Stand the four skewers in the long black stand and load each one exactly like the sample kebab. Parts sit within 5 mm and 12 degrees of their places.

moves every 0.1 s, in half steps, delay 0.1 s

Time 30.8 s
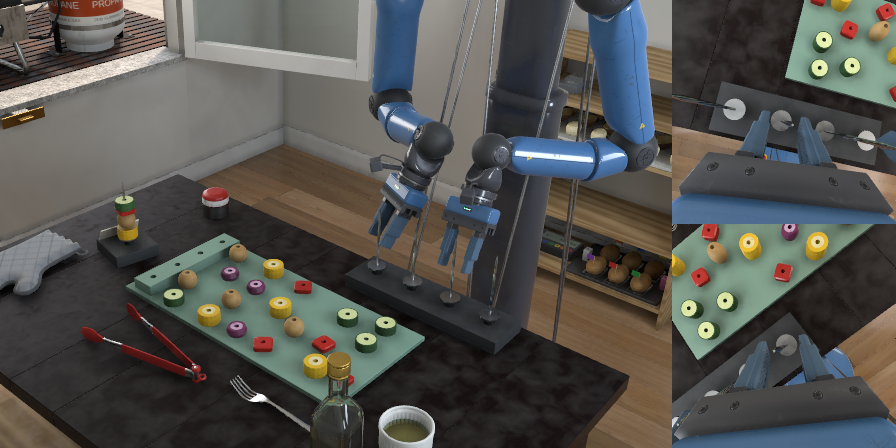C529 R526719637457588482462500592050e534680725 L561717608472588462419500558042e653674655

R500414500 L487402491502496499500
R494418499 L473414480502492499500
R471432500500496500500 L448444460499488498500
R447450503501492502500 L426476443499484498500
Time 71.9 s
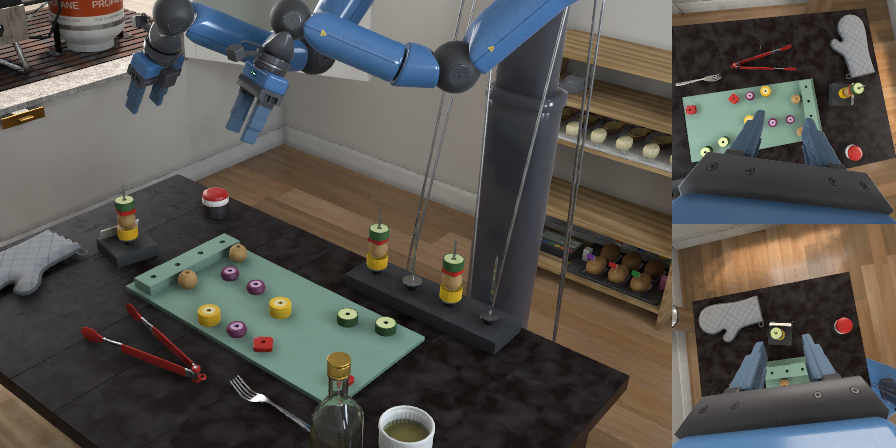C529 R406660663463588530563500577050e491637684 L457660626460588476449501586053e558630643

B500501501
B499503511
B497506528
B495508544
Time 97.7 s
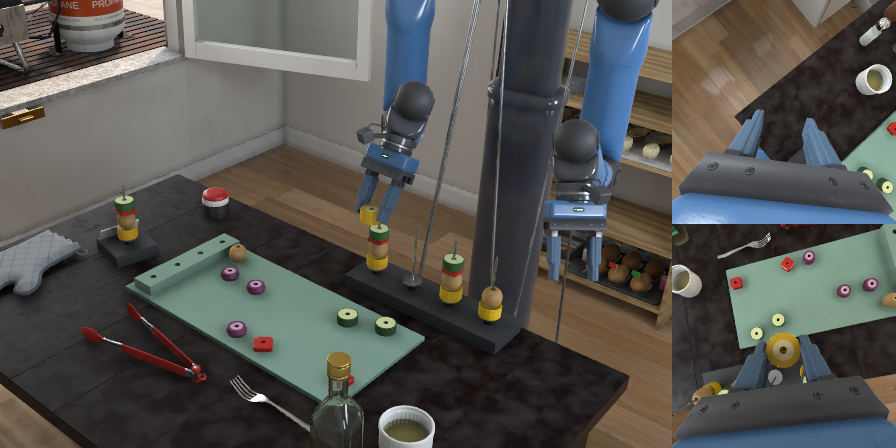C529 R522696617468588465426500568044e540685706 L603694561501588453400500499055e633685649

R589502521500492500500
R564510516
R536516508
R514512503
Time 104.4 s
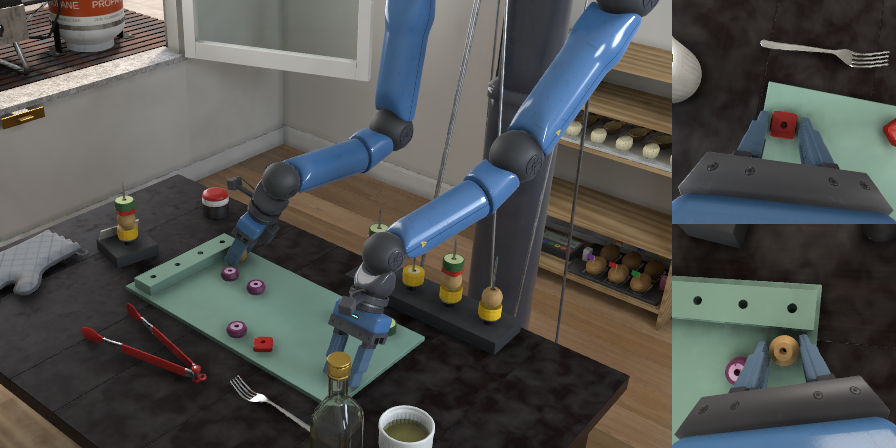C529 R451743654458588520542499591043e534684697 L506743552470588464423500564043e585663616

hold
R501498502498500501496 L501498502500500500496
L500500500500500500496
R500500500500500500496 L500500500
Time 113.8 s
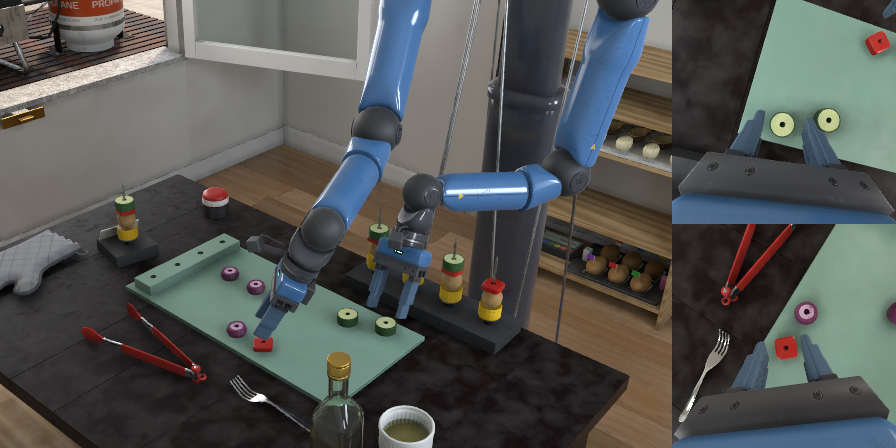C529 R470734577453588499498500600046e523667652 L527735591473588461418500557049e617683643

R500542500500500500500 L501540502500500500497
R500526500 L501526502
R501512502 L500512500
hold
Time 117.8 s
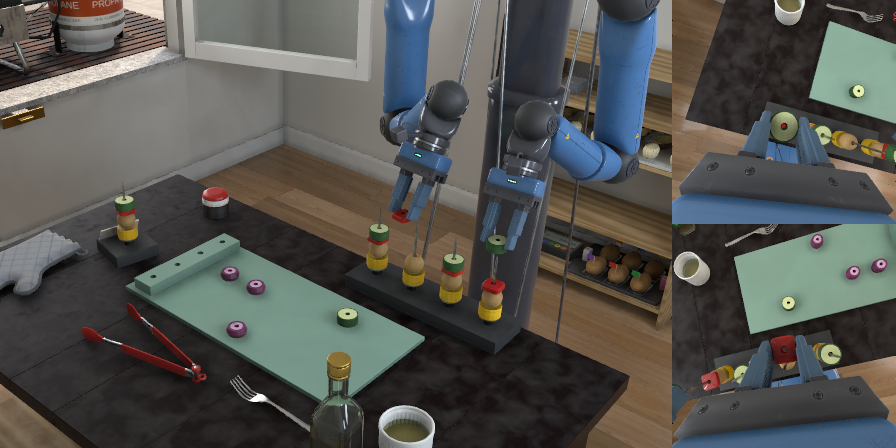C529 R537696619467588465427500568034e540685704 L577697593474588461417500556037e646683660

R529516518501490497500 L500504500
R511512506
R504506500
hold
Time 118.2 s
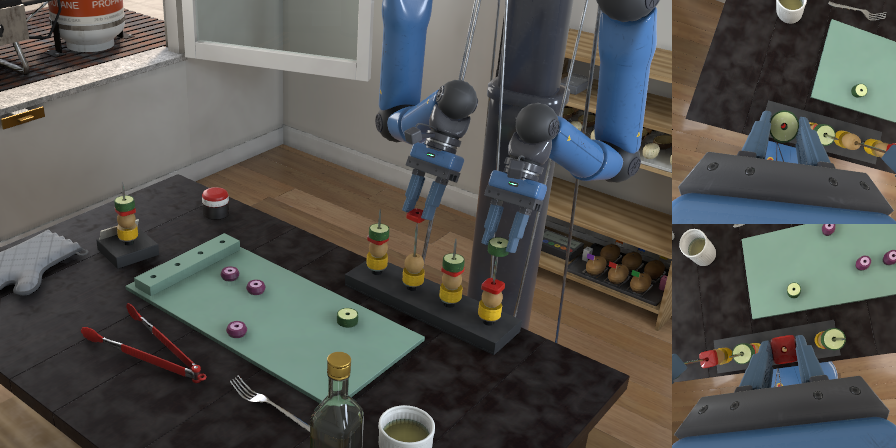C529 R542698622470588464423500564034e538685710 L577698593474588461417500556037e647683661

R500500500
hold
hold
R500506500
R499514498 L500500500
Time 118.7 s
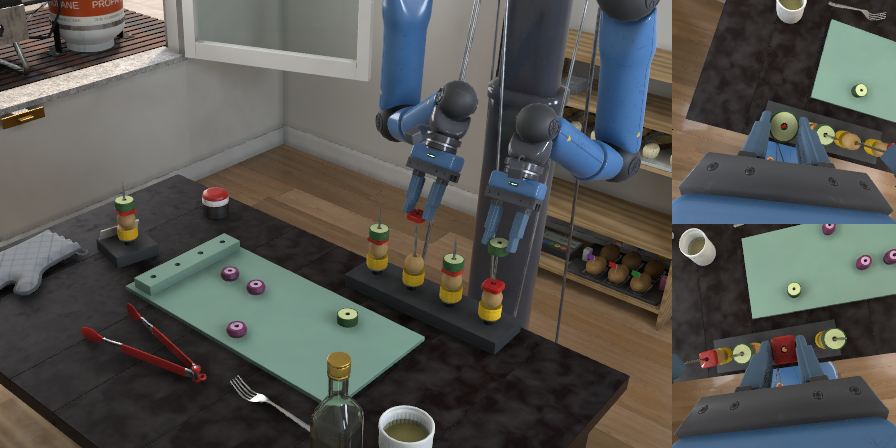C529 R542698622470588464423500564034e538685710 L577698593474588461417500556037e647683661

R499526498 L500506500
R500536500 L500514500
R501546502 L500526500
R500554500 L500538500
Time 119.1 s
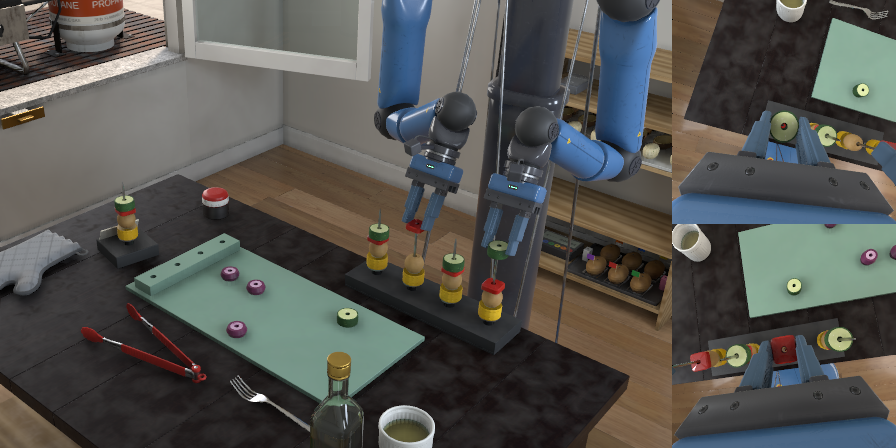C529 R542705622470588464423500564034e537684712 L577701593474588461417500556037e648683661

R500556500 L501558502
R500552500 L501572502
R501538502 L500556500
R501524502500500500513 L500530500500500500516
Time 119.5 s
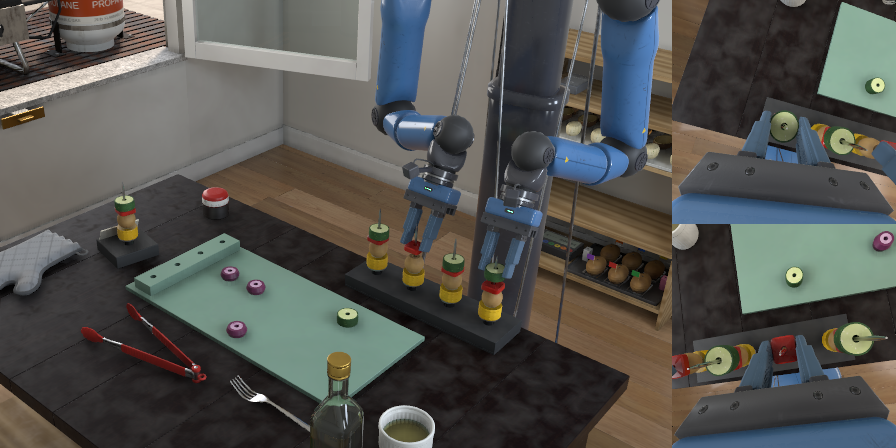C529 R542717622470588464423500564034e536684716 L577714593474588461417500556037e652682664

R502512499 L500512500
hold
hold
hold
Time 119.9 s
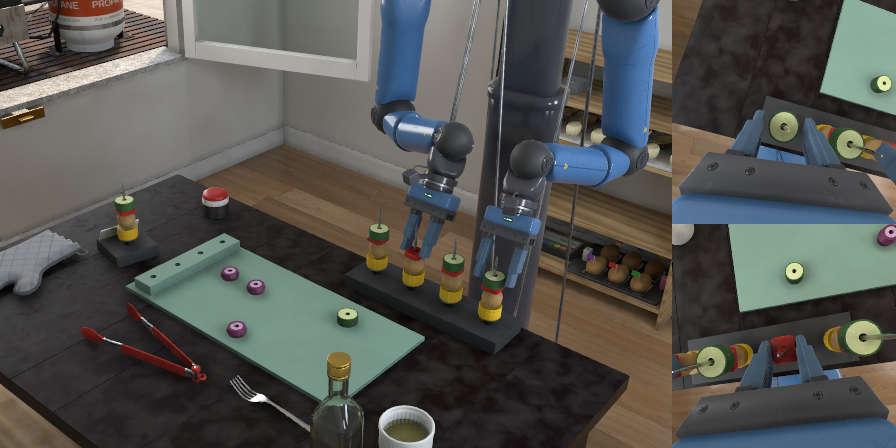C529 R542719622470588464423500564034e536684717 L577716593474588461417500556053e653682665

hold
hold
hold
R497496499500500500506 L500494500
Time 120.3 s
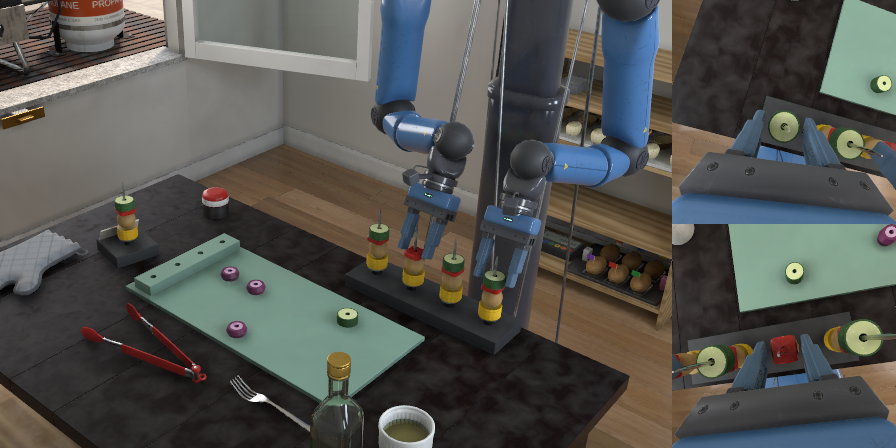C529 R542719622470588464423500564047e536684717 L577716593474588461417500556053e653682665

R492476497 L500476500
R482458488500502500500 L500456500500498500500
R455466467500504500500 L502438495500492500500
R428486448500504500500 L505426487500486500500
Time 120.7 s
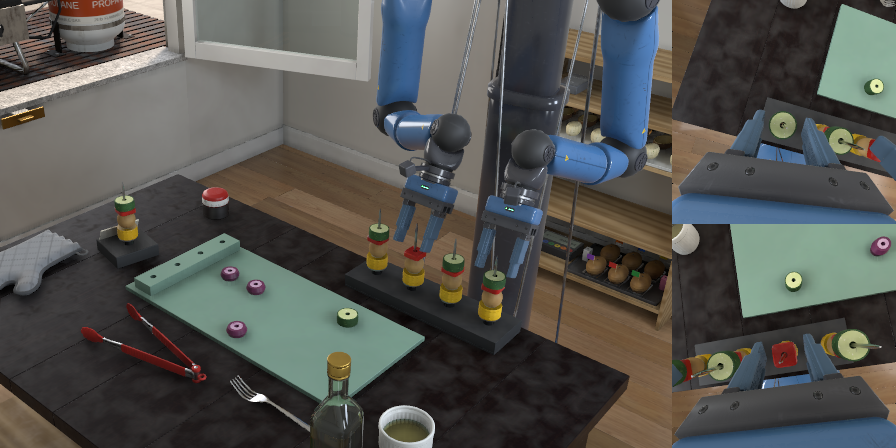C529 R539713620470588464424500564053e537684715 L577709593475588461416500555053e652682664

R416500440500506500500 L510430472500484500500
R415508438501506502500 L513440455500482500500
R418522439501506502500 L519458442500480500500
R423536446498506501500 L521480441499480498500
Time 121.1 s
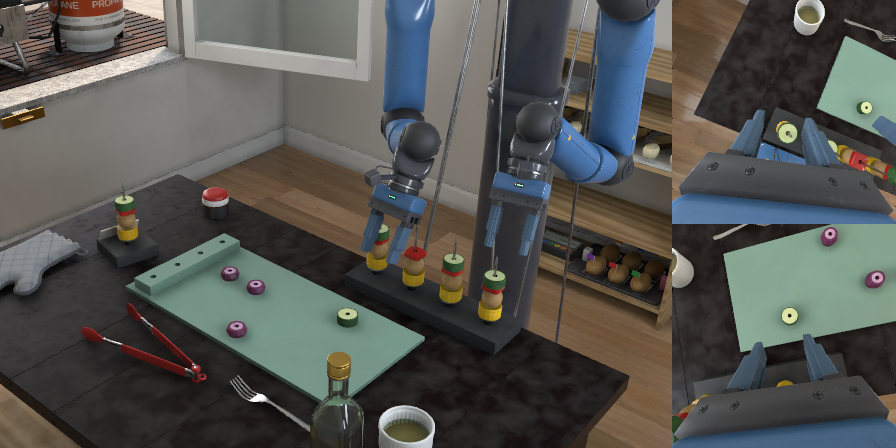C529 R524713608469589466426500567053e540685705 L579696587479588458411500545053e643684658

R442556460498504501500 L516498456499484498500
R460568473500504500500 L511506476500490500500
R481558486 L506506489
R494540496
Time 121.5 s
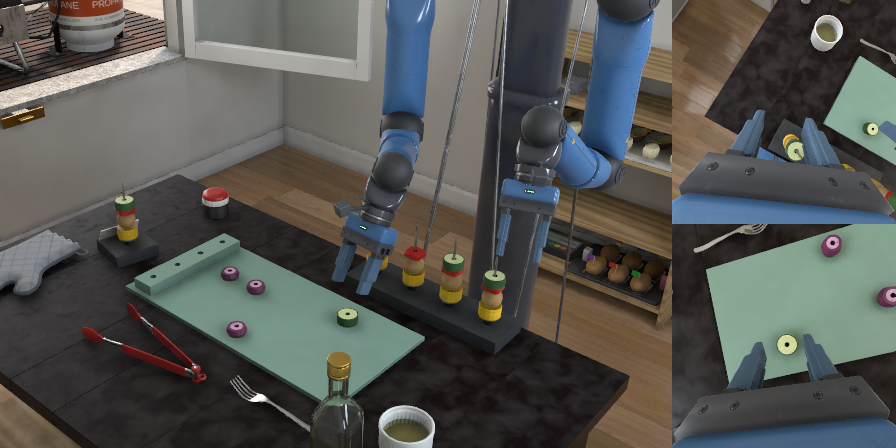C529 R510725599468589467429500570053e539685696 L583694577484588456406500534053e637685654

R500520500
hold
hold
hold
R500514500500500500496
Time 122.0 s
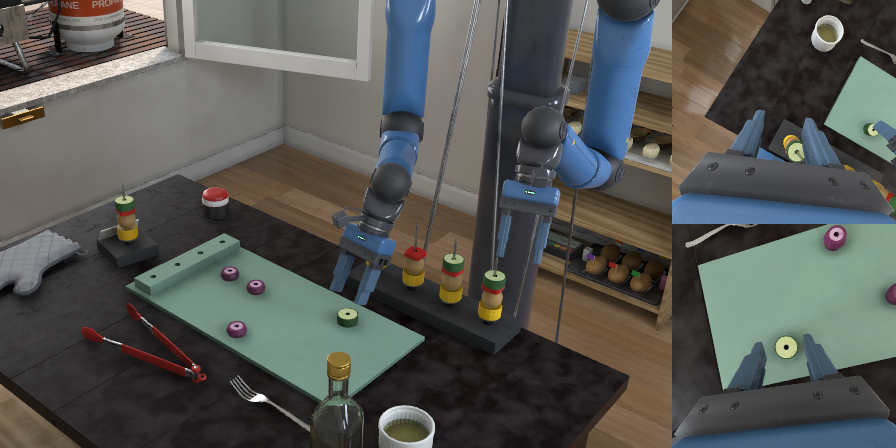C529 R509730598467589467429500570053e539685696 L583695577484588456406500534053e637685654

R502530499
R500544500
R500550500
R500542500
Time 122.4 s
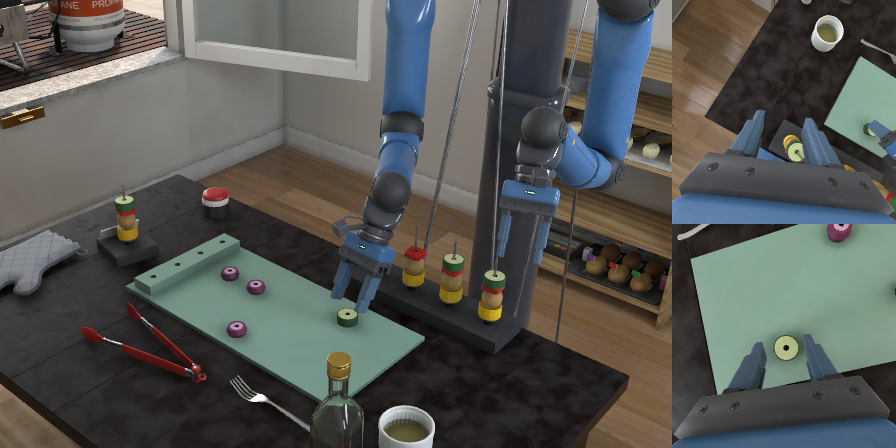C529 R510735598467589467429500570053e539685696 L583695577484588456406500534053e637685654

R500528500498500501497
R500512500
R501502502500500500500
hold
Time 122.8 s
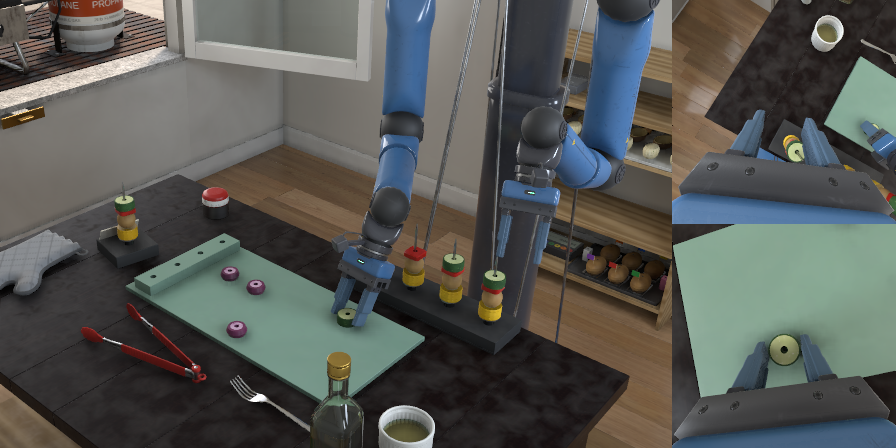C529 R509743598467588466429500570046e539685697 L583695577484588456406500534053e637685654

R500500500500500500496
hold
R500500500500500500496
hold
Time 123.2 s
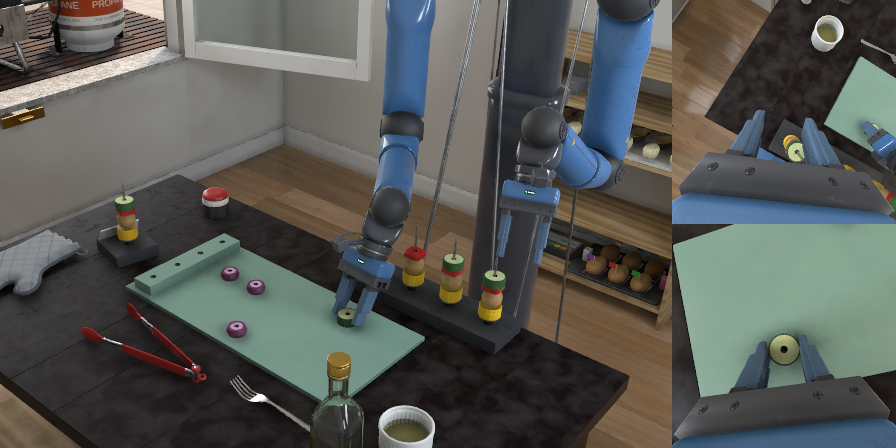C529 R509743598467588466429500570042e539685697 L583695577484588456406500534053e637685654

R500500500500500500496
hold
R500500500500500500496
hold
R500498500500500500506
hold
R500500500
R500486500
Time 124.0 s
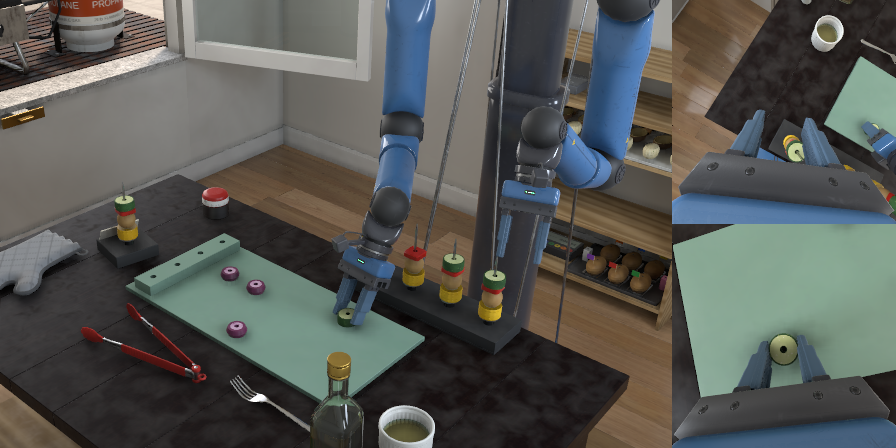C529 R509743598467588467429500570037e539685696 L583695577484588456406500534053e637685654

R500458500
R503432501500498500500
R506414504
R513406510500498500500
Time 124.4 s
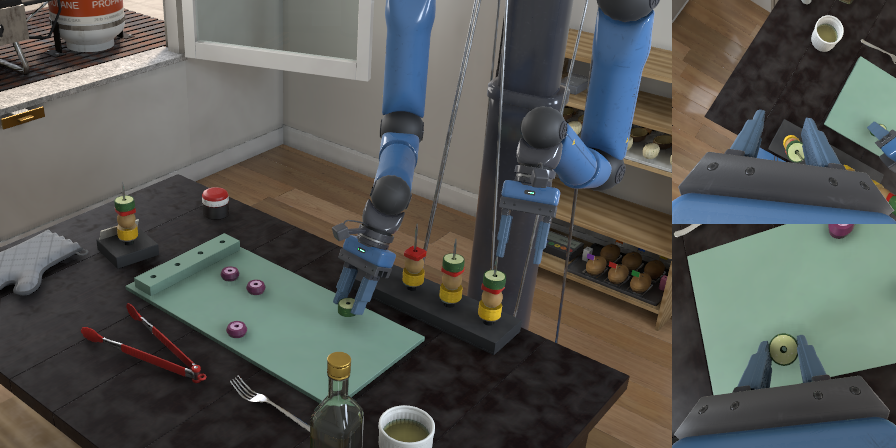C529 R510734598467588466428500570037e539685697 L583695577484588456406500534053e637685654

R519406514500498500500
R528410519502496499500
R537416526
R547426534500498500500
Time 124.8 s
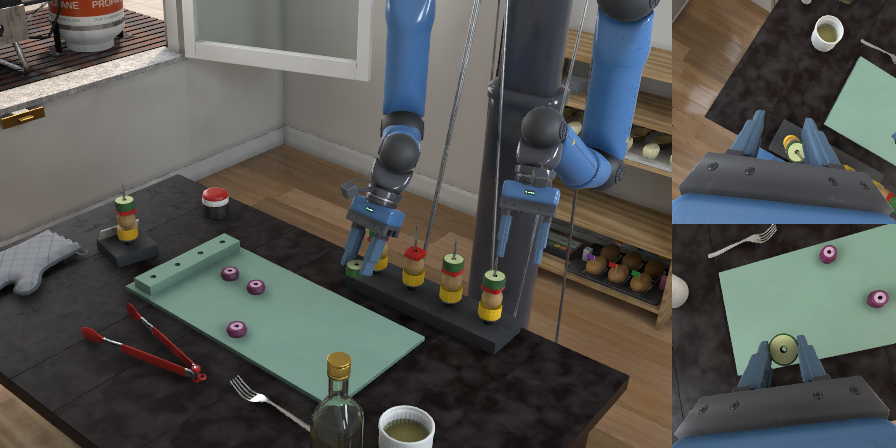C529 R514714601468588466427500568037e540685698 L583695577484588456406500534053e637685654

R557436541500496500500
R565448546
R572464552500496500500
R575476553500496500500
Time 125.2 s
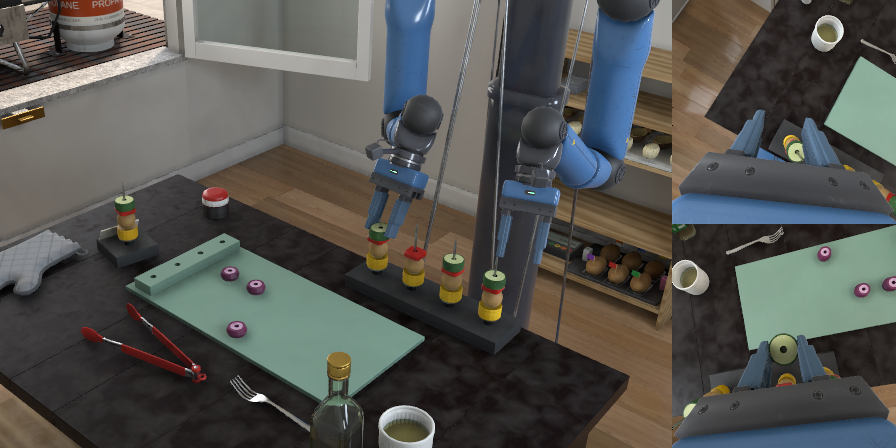C529 R524701608469588465425500567037e540685701 L583695577484588456406500534053e637685654

R570488553502496499500
R557500541502496499500
R534514524
R515516511
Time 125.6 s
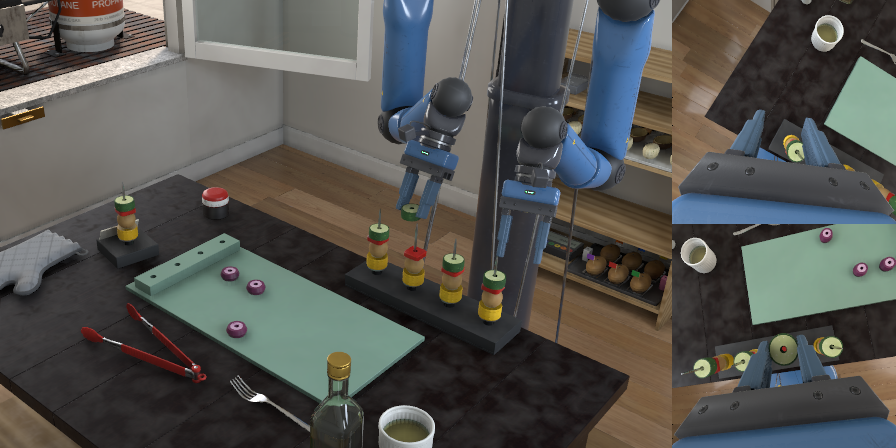C529 R540696621470588464423500564037e539685708 L583695577484588456406500534053e637685654

R506508504
hold
hold
hold
